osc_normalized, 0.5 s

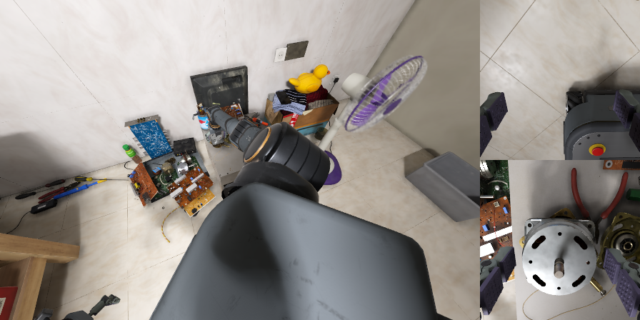R 472 -635 58, 15 -15 -98, -71 -71 0, 92. L 423 216 92, 0 0 -100, 0 -100 0, 106. Camera 81 -68 787, 22 -53 -82, -92 -39 0

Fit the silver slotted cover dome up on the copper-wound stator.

[-0.003, 0.004, 0.172, 0.000, 0.000, 0.000, -0.73, 0.000, 0.000, 0.000, 0.000, 0.000, 0.000, -1.00]
